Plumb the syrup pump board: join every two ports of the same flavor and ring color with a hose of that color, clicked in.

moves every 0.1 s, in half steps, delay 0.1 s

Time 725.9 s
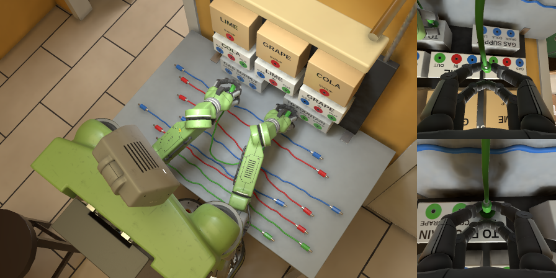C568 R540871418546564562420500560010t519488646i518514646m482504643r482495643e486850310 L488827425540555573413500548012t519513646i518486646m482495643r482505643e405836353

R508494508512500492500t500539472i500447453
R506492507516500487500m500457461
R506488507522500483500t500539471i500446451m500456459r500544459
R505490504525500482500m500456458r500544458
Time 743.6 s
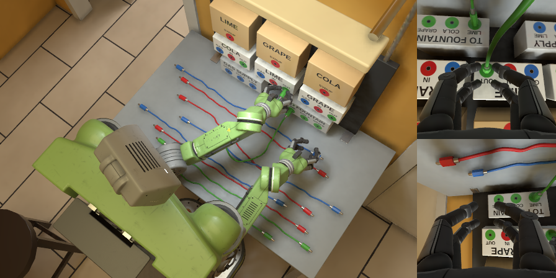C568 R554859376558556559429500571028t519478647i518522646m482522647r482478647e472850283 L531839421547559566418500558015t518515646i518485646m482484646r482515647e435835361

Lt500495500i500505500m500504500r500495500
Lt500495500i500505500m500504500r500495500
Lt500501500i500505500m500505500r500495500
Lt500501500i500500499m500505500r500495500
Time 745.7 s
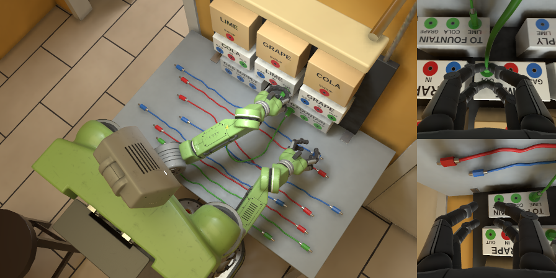C568 R554859376558556559429500571028t519478647i518522646m482522647r482478647e472850283 L532839422551559562423500563002t518509645i518491645m482496645r482504646e434835362

L510500532501504498500
L510500532t500460467i500553448
L512498529
L509500521503496497500
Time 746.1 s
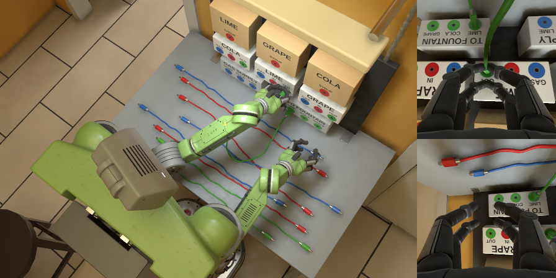C568 R554858375559556559429500571028t519478647i518522646m482522647r482478647e472850283 L532839423552561560425500566002t519508644i518490644m482496645r482504646e434834363

L505500515504494495500
L503500514
L505500515503496497500
hold
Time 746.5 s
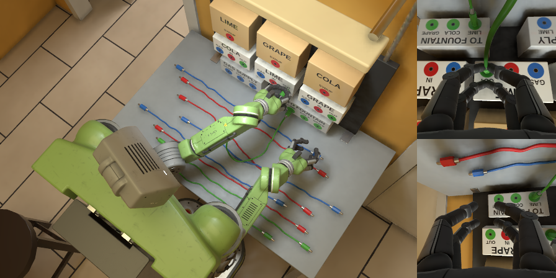C568 R554859376558556559429500571028t519478647i518522646m482522647r482478647e472850283 L532839422551560561423500564002t519508644i518490644m482496645r482504646e434835362

hold
L501500507503494497500
L498500499503490497500
L497500497501492498500
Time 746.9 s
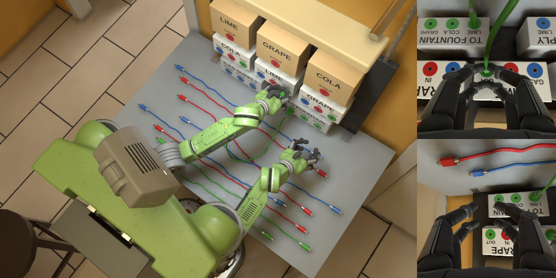C568 R554859376558556559429500571028t519478647i518522646m482522647r482478647e472850283 L532839422550559564421500562002t519508644i518491644m482496645r482504646e434835362

L497500497
L497500497
hold
hold
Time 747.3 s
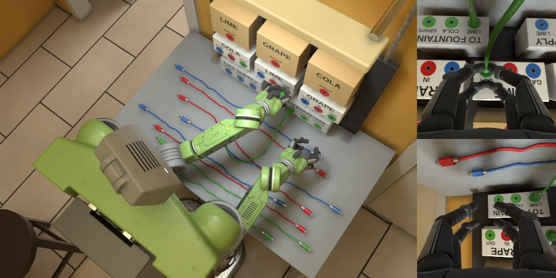C568 R554859377558556559429500571028t519478647i518522646m482522647r482478647e472850283 L532839422549559564420500561001t518508644i518491644m482496645r482504646e434835361

hold
Lt500464473i500550456m500546455r500452452
L498500499t500481488i500531481m500527480r500472478
Lt500504500i500500499m500496499r500504498
R500498500 L497496497t500513502i500487503m500483502r500518501
R507500505500502500500 L485482483t500514502i500484503
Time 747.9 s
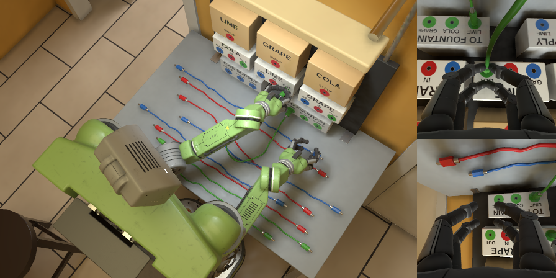C568 R554859376558556559429500571028t519478647i518522646m482522647r482478647e472850283 L532839422549559564420500560009t518513645i518489645m482491644r482509644e434835361

R513500510500508500500 L470466468i500486502
R511498509500516500500 L450460453500494500500t500503501i500495501
R504498506499524502500 L429462447499484502500t500499500
R501498503497532501500 L405476469497472503500i500502500
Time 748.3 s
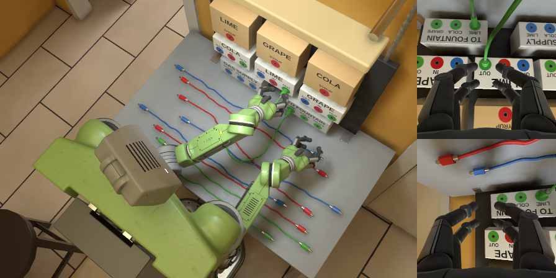C568 R557859378564557552437500578028t519478647i518522646m482522647r482478647e475850286 L522832413546559567417500556030t518523647i518477647m482479647r482521646e429835357

R503498503497538501500 L386494502495460502500
R508500508498540506500 L384512534495454502500
R513502510496540509500 L390522556495450502500
R514502508496540509500 L400530569495450502500
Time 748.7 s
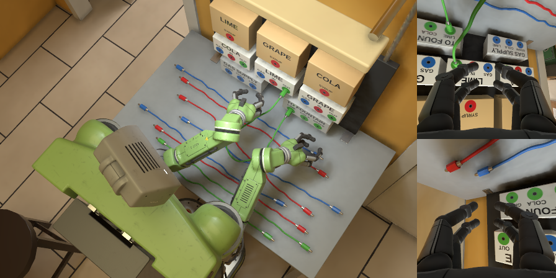C568 R559860379573560531461500592028t519478647i518522646m482522647r482478647e481849295 L498833418524562575404501529028t518522647i518478647m482478647r482522646e421835356

R511502505497540507500 L406536576495450502500
R509500504498540506500 L410538580495450502500
R507500503500540506500 L412538580495450502500
R507504503500542506500 L413538583496448500500
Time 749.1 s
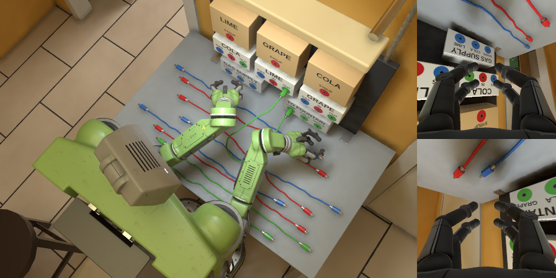C568 R562860379576564511486500599028t519478647i518522646m482522647r482478647e485847304 L481840433499565576400501498028t518522647i518478647m482478647r482522646e419836358

R507506503500542506500 L413540583496450500500
R506506502501540507500 L415540584494450500500
R506506500501538507500 L414540586494450498500
R506506500501536507500 L416540586496450498500
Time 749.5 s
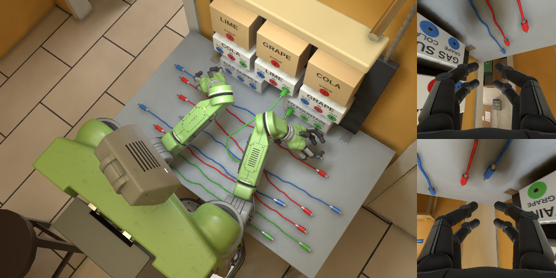C568 R563862379572568486520500598028t519478647i518522646m482522647r482478647e490841320 L460850453470569566409500459028t518522647i518478647m482478647r482522646e422835368

R504504500502534505500 L416540586496452498500
R503504499502532505500 L420538584497454497500
R503504499503528503500 L424538579497458497500
R503504499503524503500 L431536571499468497500
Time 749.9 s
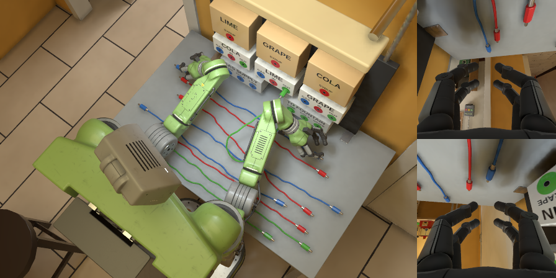C568 R564863379564571470542500591028t519478647i518522646m482522647r482478647e494836328 L443859470451571550428499431028t518522647i518478647m482478647r482522646e425832381

R503506499501520503500 L440532562499476497500
R503512499501512503500 L452528547501486498500
R504516500501506503500 L463524537501492498500
R503516497 L475520524
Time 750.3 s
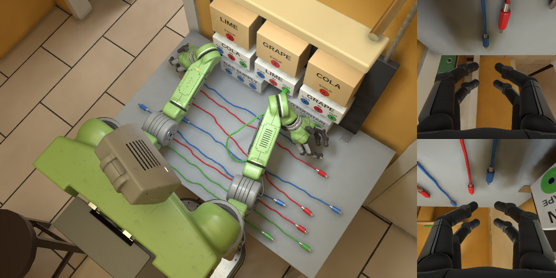C568 R565866379560572465551500586028t519478647i518522646m482522647r482478647e497834332 L432866481446572543438500422028t518522647i518478647m482478647r482522646e425832389

R501512498 L485516515
R501508498 L493510506
L497502501
hold
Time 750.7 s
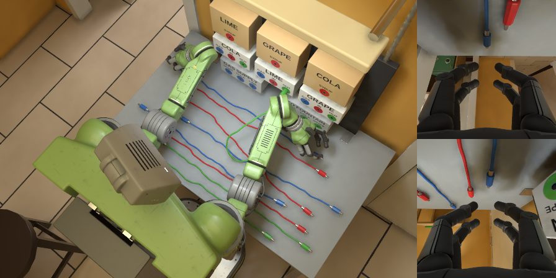C568 R565868379559572464551500586028t519478647i518522646m482522647r482478647e497835332 L430868484446572543438500422028t518522647i518478647m482478647r482522646e424832391

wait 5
L502498496
hold
hold
hold
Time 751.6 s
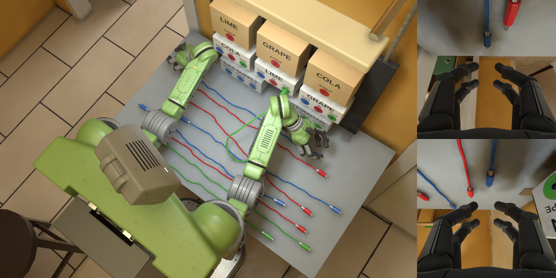C568 R565868379560572465551500586028t519478647i518522646m482522647r482478647e497835332 L430868483446572543438500422028t518522647i518478647m482478647r482522646e424832390

R497514492498502495500t500502500m500499500r500501500 L499512497505500504500t500497499i500505499m500505499r500496499
R496528490494502489500t500510497i500488497m500487496r500513496 L502526496507498509500t500487495i500519493m500519493r500482493
R497540492491500485500t500503500i500499501m500498500r500502500 L502540494510498513500t500496499i500505499m500505499r500495499
R501544498490500483500t500507498i500492498m500491497r500509497 L504542495513498516500t500488496i500517493m500517493r500483494
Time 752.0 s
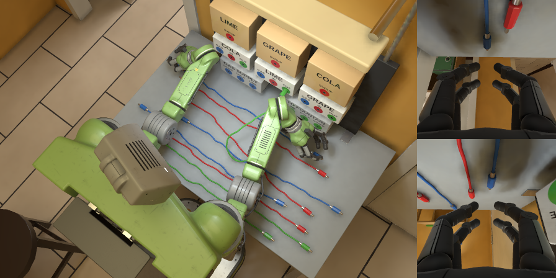C568 R565872378563568462552500586018t519483646i518517645m482516645r482484645e495838331 L430872483442568545438500421010t518514644i518488644m482489644r482512643e425835390

R502544505490502483500t500497501i500503502m500504502r500496502 L505542493513498516500t500505503i500491504m500491504r500508504
R504538512491502485500i500502501 L504536495512498514500i500491503m500491503
R502534510494500489500 L502534496509498510500t500508503
R500530504 L499532497
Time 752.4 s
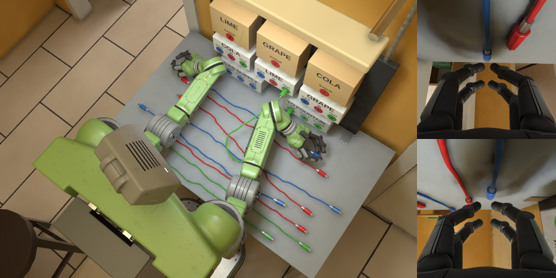C568 R566880380569557457553500585020t519482646i518518646m482517646r482483646e495840335 L431880483435557549440500420017t518517646i518484646m482484646r482516646e427838389

R498526499 L501522498
R498516499500500500500 L501516498
R498508499
L498502499
